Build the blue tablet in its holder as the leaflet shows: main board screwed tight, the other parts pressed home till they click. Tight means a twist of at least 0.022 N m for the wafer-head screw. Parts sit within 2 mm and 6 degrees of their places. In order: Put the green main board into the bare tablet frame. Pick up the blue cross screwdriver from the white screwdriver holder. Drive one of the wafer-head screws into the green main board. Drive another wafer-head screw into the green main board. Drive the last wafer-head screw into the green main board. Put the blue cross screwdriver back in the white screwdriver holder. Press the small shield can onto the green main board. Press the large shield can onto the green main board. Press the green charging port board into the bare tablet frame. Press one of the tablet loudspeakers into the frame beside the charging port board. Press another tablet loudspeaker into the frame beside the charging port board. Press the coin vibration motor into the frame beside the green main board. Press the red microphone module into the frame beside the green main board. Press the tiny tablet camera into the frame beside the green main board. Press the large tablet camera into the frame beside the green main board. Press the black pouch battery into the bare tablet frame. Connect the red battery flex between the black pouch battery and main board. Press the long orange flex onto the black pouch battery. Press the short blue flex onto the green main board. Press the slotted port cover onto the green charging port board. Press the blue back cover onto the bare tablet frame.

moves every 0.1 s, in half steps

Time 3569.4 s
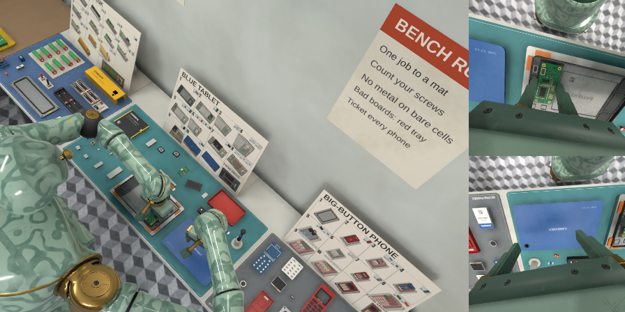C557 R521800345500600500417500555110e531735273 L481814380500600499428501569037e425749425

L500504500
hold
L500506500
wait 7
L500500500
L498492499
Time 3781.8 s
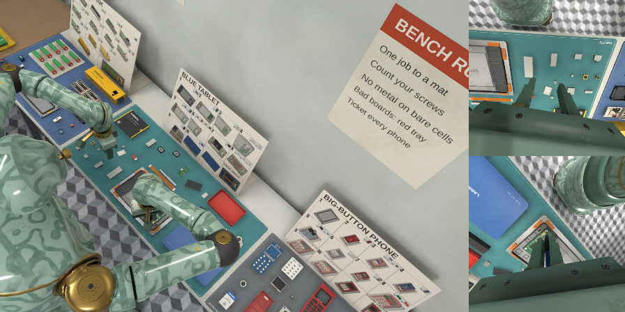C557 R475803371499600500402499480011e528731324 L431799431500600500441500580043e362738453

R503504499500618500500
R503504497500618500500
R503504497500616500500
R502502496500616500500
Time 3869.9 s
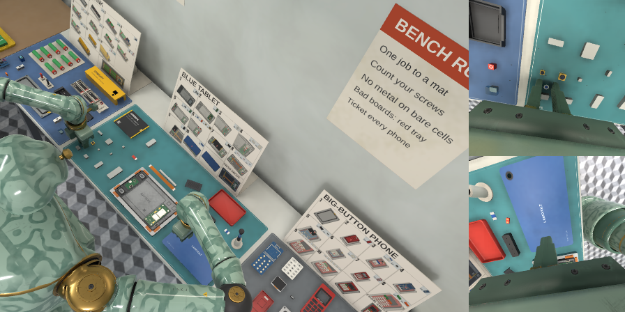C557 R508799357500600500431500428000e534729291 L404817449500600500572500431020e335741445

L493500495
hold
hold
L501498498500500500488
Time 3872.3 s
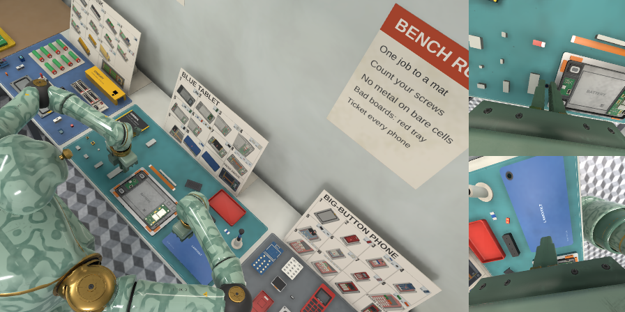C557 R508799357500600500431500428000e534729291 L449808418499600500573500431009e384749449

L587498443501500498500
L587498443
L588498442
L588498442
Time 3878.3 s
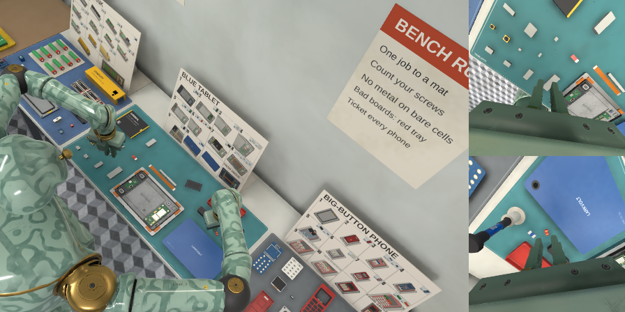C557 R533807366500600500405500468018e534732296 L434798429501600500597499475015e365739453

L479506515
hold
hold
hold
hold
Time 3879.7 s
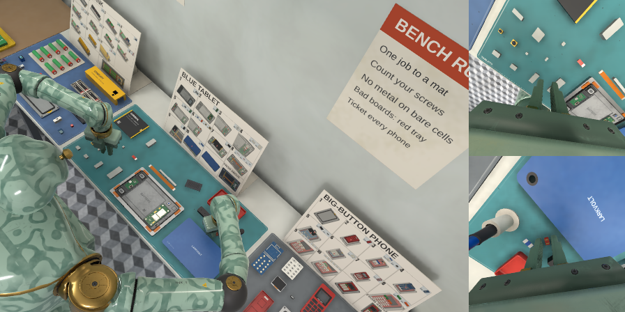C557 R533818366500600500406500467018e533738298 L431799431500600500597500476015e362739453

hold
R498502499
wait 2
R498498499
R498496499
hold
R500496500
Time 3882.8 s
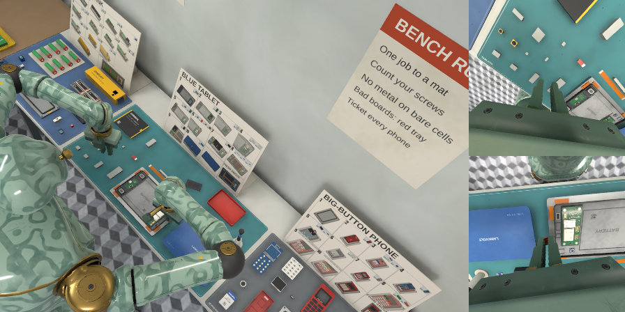C557 R489809373501600500421501562007e530731318 L431799431500600500597500476015e362739453

R458524506499522502500
R482518501
hold
hold
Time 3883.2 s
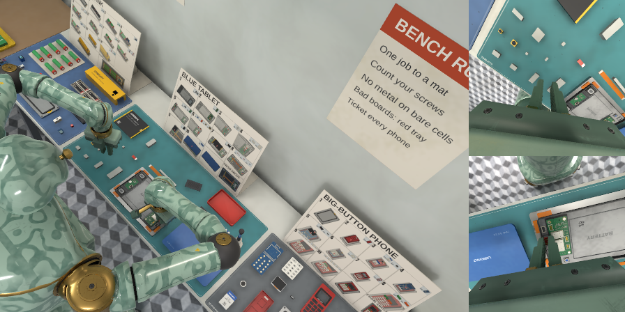C557 R483813374500600500428500569007e528733323 L431799431500600500597500476015e362739453

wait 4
R500502500
R500504500
R500504500
R501502498502500501514
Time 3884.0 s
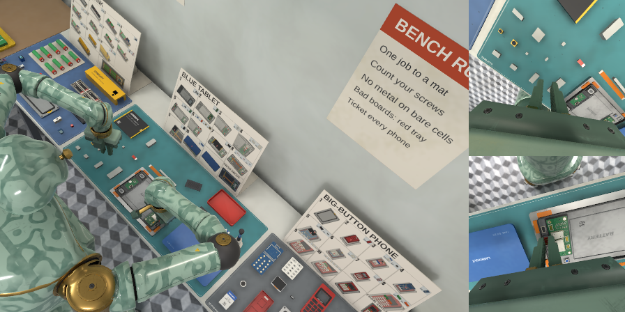C557 R484813374500600500428500569007e528733323 L431799431500600500597500476015e362739453

R499502497502500501506
R498500499
R500498500
R500496500
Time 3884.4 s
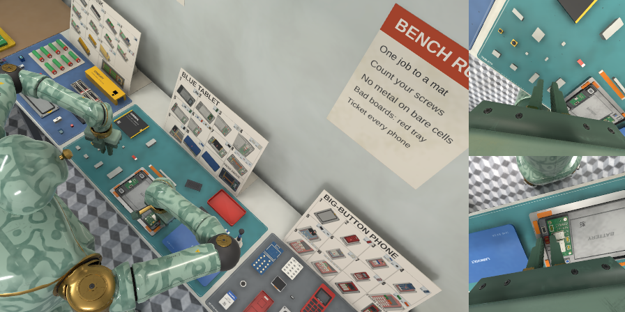C557 R483814374500600500428499569013e528734322 L431799431500600500597500476015e362739453

R504496495
R508498491
R511500489
R508500491
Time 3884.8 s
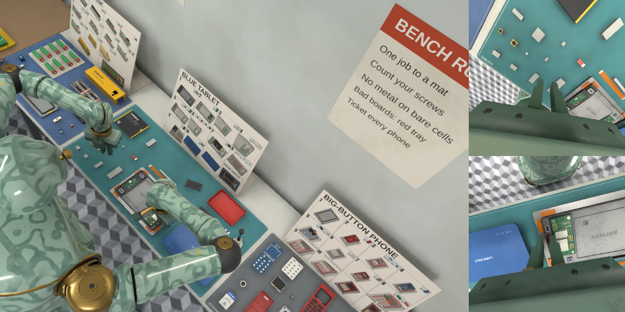C557 R485813373500600500428499569013e529733320 L431799431500600500597500476015e362739453

hold
hold
R500502500
R500504500
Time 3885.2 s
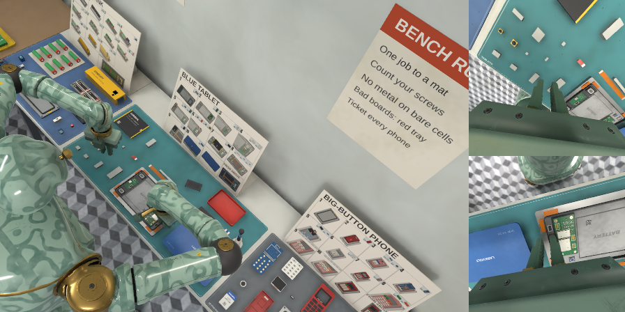C557 R486813372500600500428499569013e529733319 L431799431500600500597500476015e362739453

R499506497
R499504497
hold
hold
hold
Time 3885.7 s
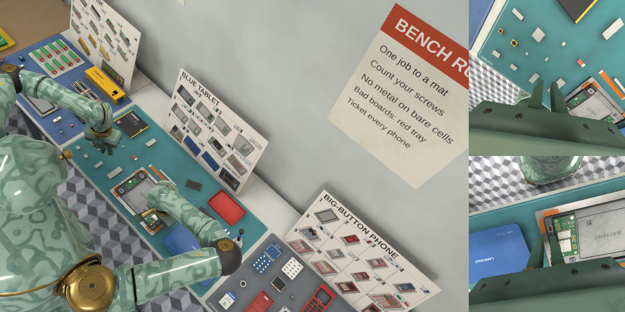C557 R486814372500600501428499569013e529734319 L431799431500600500597500476015e362739453

R498496499 L486500512500502500503
R502488496 L471504527500508500500
R514472488 L453512545500524500500
R530462476500498500500 L442520556500538500500
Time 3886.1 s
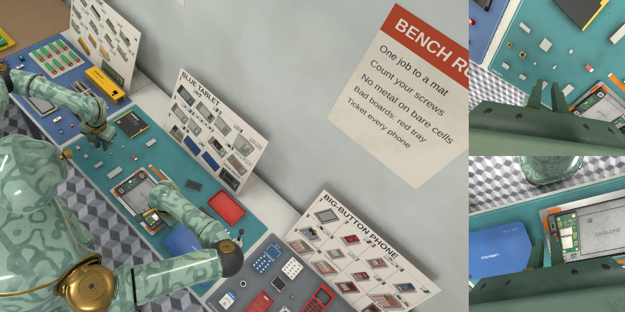C557 R488810370500600501428499569013e530732318 L424801438500600500593500465018e355739452

R551462456500494500500 L437524560500544500500
R571468441500490500500 L437526560500544500500
R580474434498490499500 L440526559500542500500
R583476433498490499500 L444524555500538500500
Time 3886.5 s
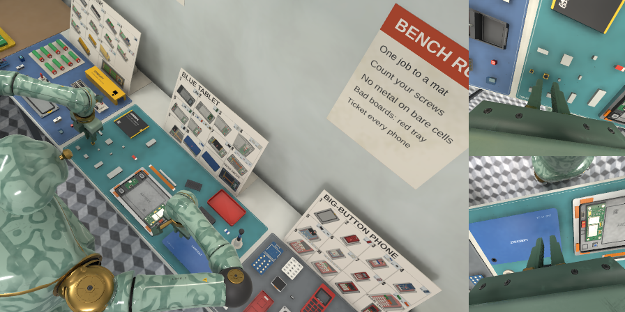C557 R502804358500600501423499564013e534727299 L411807451500600499578500438018e341739448

R583478433498488499500 L459522541501526498500
R583478431498488499500 L475518524503512499500
R583480431498490499500 L487510510502504501500
R577484435500490500500
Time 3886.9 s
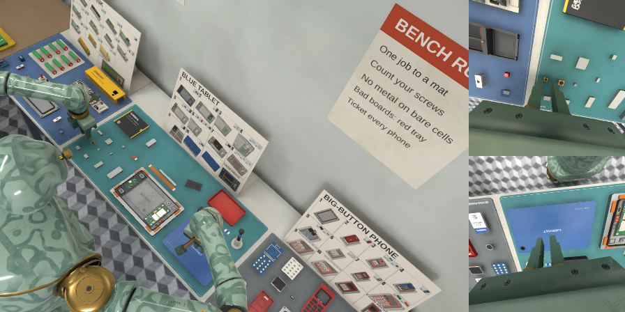C557 R520799344500600500418499558013e533725278 L406810456500600500572500431018e336739446

R560492450
R540502467498496499500
R520506484
hold
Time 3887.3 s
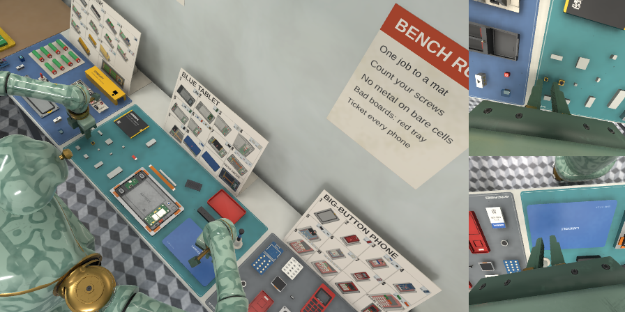C557 R527800339499600500417499555013e530726268 L406810456500600500572500431018e336739446

hold
hold
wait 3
L499512502500502500500
L498524506
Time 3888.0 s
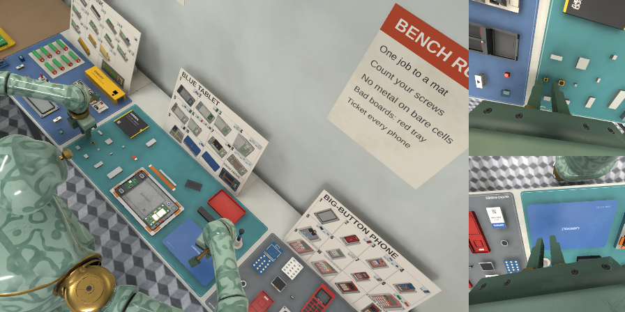C557 R527800339500600500417500555013e530726269 L406811456500600500572500431018e336739446

L498528504
L499524502
hold
L500504500
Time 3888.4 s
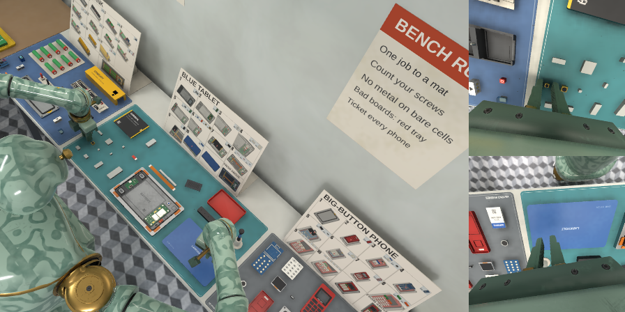C557 R527800339500600500417500555013e530726269 L406816457500600500572500430018e337741446

hold
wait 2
L498498499500502500488
hold
hold
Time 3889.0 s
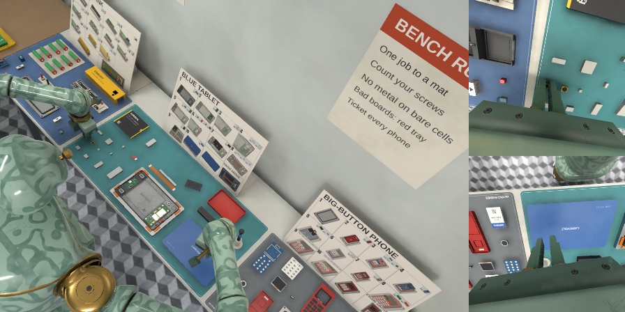C557 R527800339500600500417500555013e530726269 L406816457500600500571500430007e337741446

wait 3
L500494500
L502488496
L511470489
L523456477
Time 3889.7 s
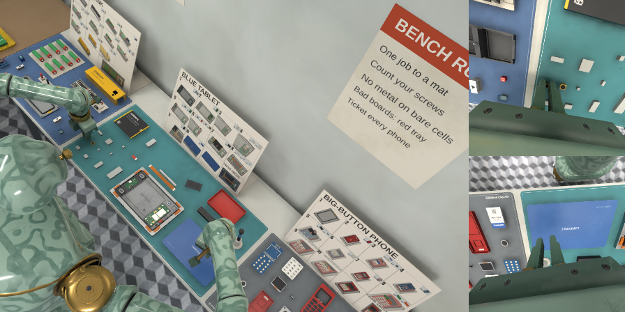C557 R527800339500600500417500555013e530726269 L407813456500600500571500430007e337740446

L548462453
L567480433
L580492425
L580496423500498500500
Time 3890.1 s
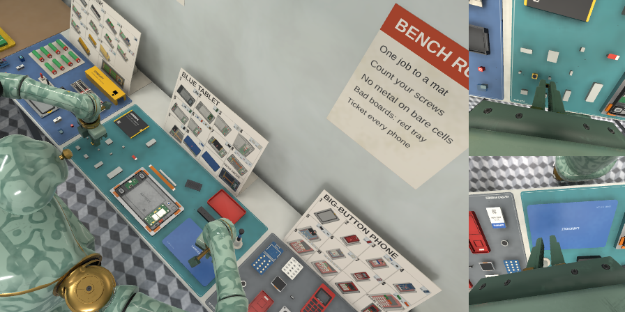C557 R527800339500600500417500555013e530726269 L420808444500600500571500430007e348742450

L581498421
L579500421
L581500421
L581500421
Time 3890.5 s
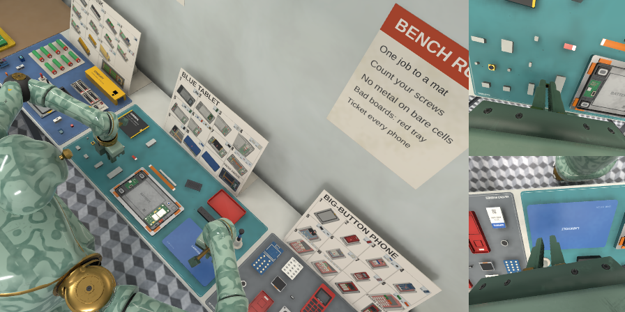C557 R527800339500600500417500555013e530726269 L437808427500600500572500430007e369747451

L580498423
L578498422
L580498423
L581498421
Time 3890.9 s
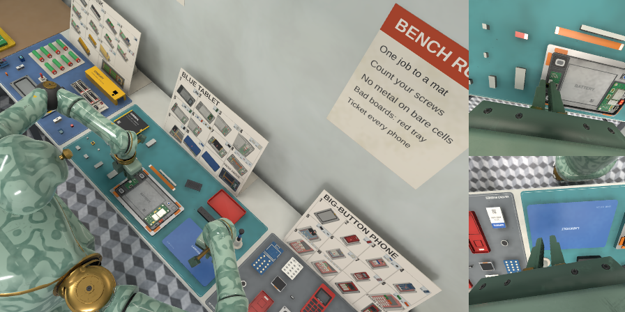C557 R527800339500600500417500555013e530726269 L454808411500600500572500430007e392748447

L581498421
L580498423
L580500423501498498500
L580500423
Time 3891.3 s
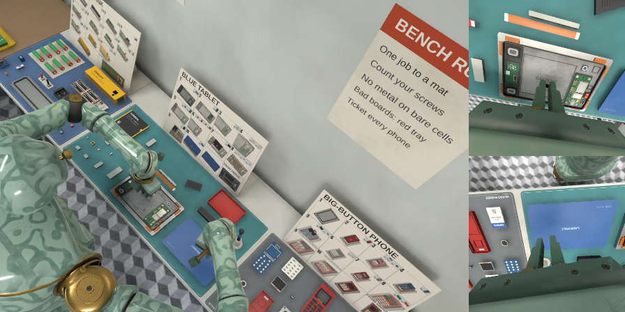C557 R527800339500600500417500555013e530726269 L471808394499600500572501431007e413748436

L580502423
L576508428
L555520447
L532528470
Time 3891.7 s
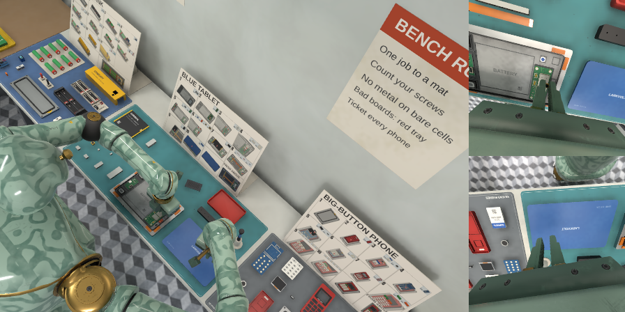C557 R527800338500600500417500555013e530726269 L486810380499600500573501431007e428750421

L514520488
hold
hold
hold
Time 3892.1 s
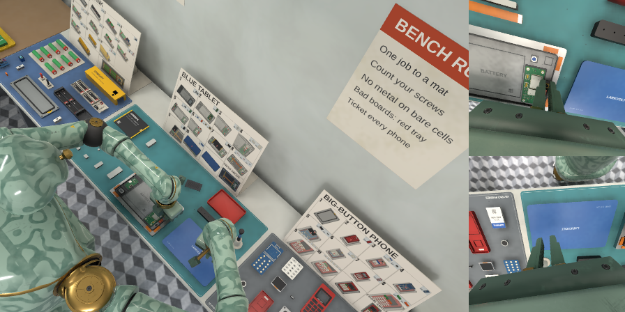C557 R527800339500600500417500555013e530726269 L488812378500600500572500431007e429751419

hold
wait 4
L497500501
hold
hold
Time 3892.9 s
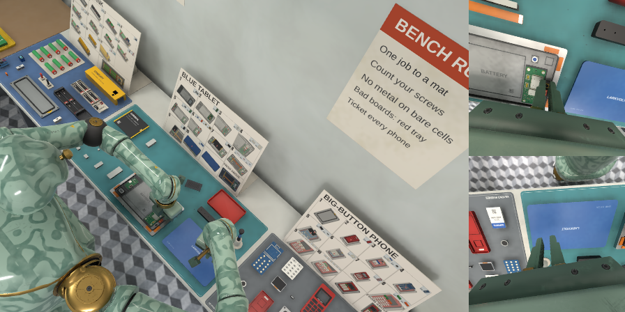C557 R527800339500600500417500555013e530726269 L488812378500600500572500431007e428751419

L500498500
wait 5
L500500500
L500502500
L500504500
L498504499501500498506
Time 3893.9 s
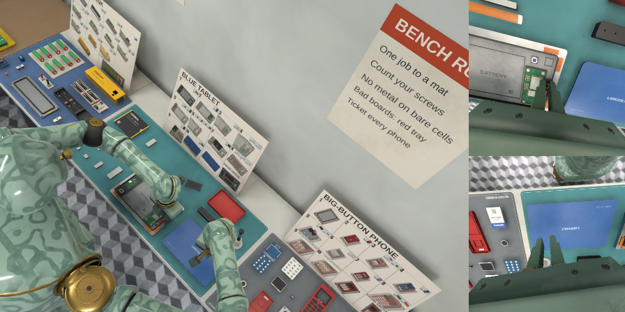C557 R527800339500600500417500555013e530726269 L488813379500600500573500431007e428752419

hold
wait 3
L500498500
L501496498
L504496495
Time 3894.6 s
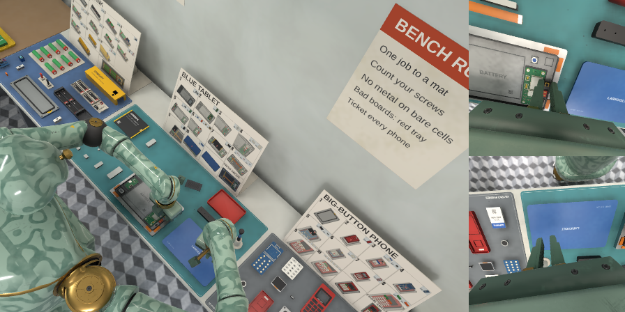C557 R527800339500600500417500555013e530726269 L488813378501600500572500431013e428752419

L508498491
L509498489
L506498492
L504498495
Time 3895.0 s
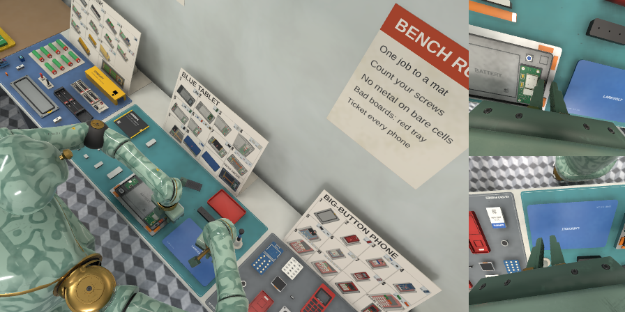C557 R527800339500600500417500555013e530726269 L490813377500600500573500431013e430752417

L501500498
L500502500
L498506499
L498506499
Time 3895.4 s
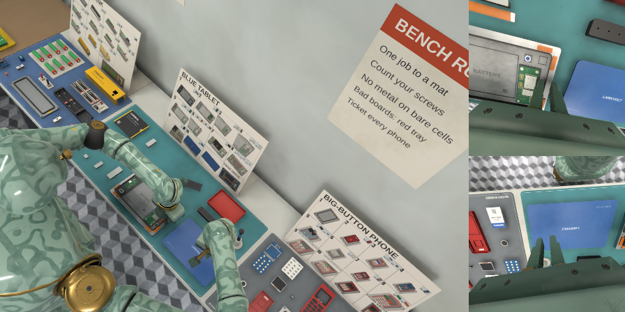C557 R527800339500600500417500555013e530726269 L490813377501600500573500431013e430752416

L498504499
hold
L500502500
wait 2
L500496500
L497488501498500499509
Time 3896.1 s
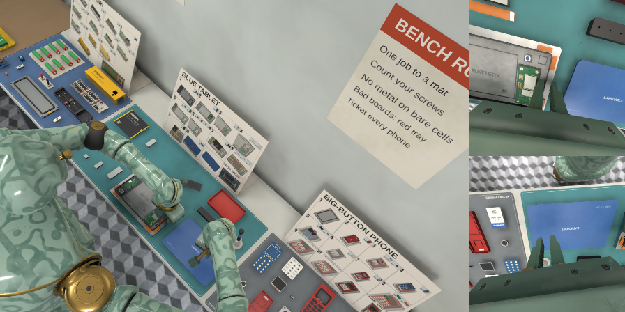C557 R527800339500600500417500555013e530726269 L490814376500600500573500431013e430752416

L486474512
L472466525500500500500
L452472547
L432486563
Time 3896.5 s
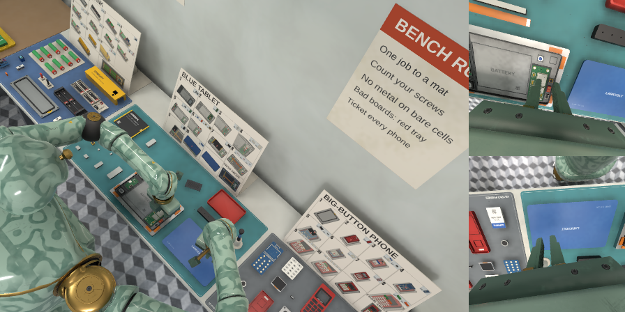C557 R527800339500600500417500555013e530726269 L485808382501600500572499431022e425749424

L424494572499500502500
L421498573
L422500571
L422500571
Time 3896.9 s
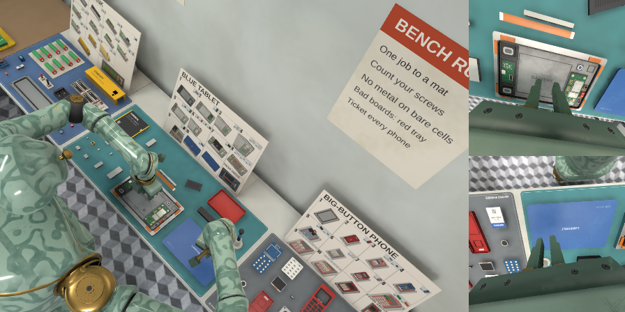C557 R527800339500600500417500555013e530726269 L469807397501600500572499431022e409748439

L422500571
L421500573e405502540
L421500573
L421500573
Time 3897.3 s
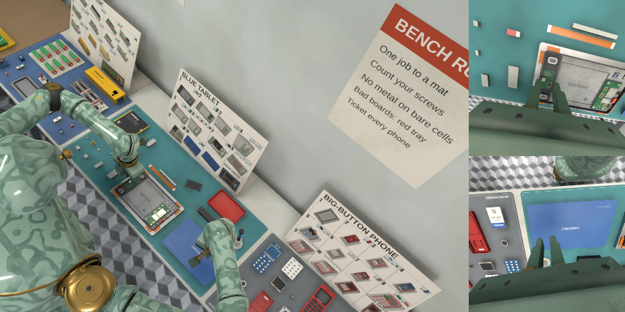C557 R527800339500600500417500555013e530725269 L455807410501600500572499431022e389748448

L422502571
L422502571
L422500571
L425498570
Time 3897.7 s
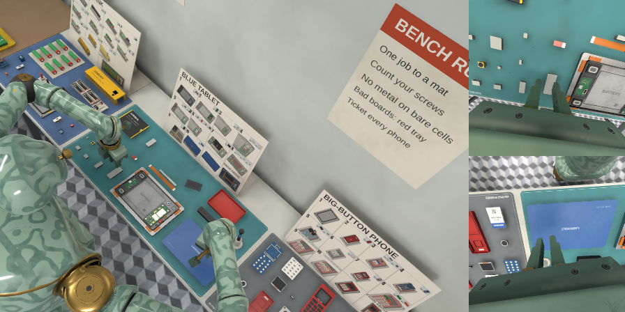C557 R527800339500600500417500555013e530726269 L436807427501600500572499431022e368746451

L425500570
L424500572
L425502570
L431502566
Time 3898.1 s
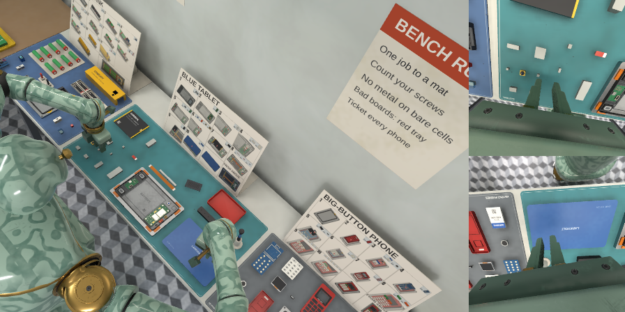C557 R527800339500600500417500555013e530726269 L420807442501600500572500431022e349742450

L447508549
L467512532
L483510515
hold
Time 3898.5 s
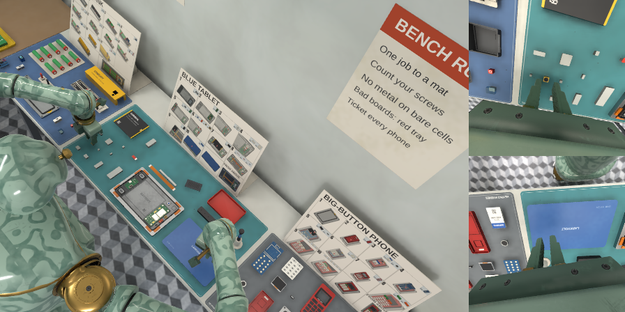C557 R527800339500600500417500555013e530726269 L412810450500600500572500431022e341741448

hold
hold
hold
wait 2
L501512503
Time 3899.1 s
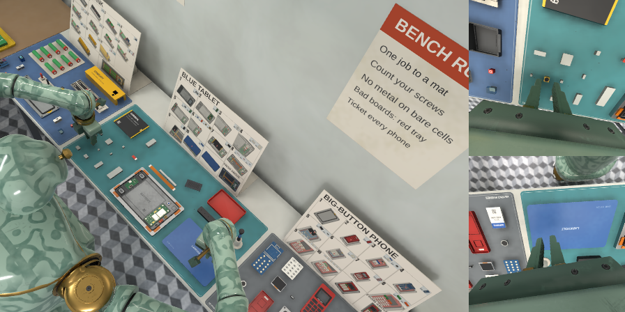C557 R527800339500600500417500555013e530726269 L412810450500600501572500431022e341741448

L501524503500502500500
L499528502
L498524499
L500514500500500500500
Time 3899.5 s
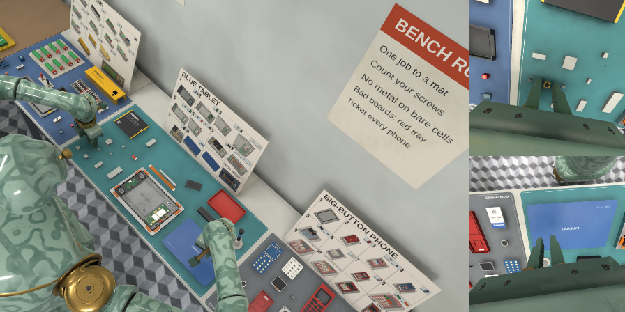C557 R527800339500600500417500555013e530726269 L412815451500600500572500430022e342743448

hold
hold
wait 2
L498500499500500500486
hold
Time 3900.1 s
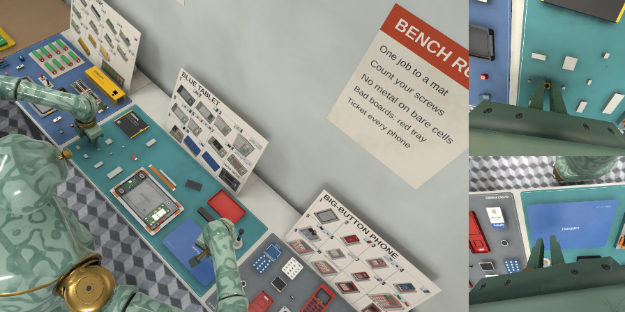C557 R527800339500600500417500555013e530726269 L412816451500600500572500430011e342743448

hold
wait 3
L500494500
L501486498
L509470493
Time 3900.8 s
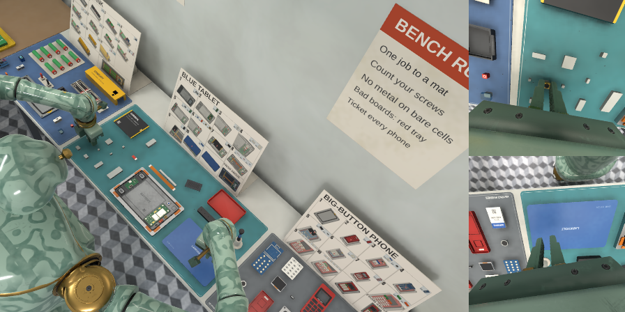C557 R527800339500600500417500555013e530726269 L413814450500600500572500430011e342743448

L523460482
L546464463
L568478448
L580490438
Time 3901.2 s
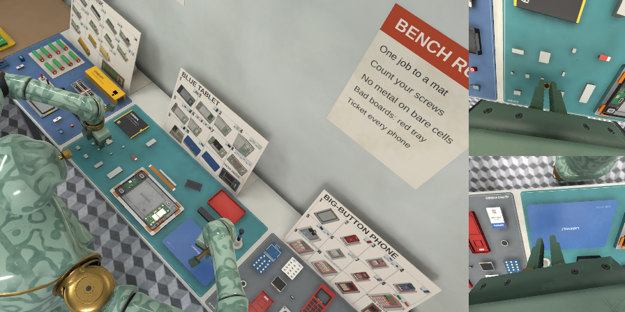C557 R527800339500600500417500555013e530725269 L424808442500600500572500430011e350743450

L583496437
L581498437
L579498436
L582500435
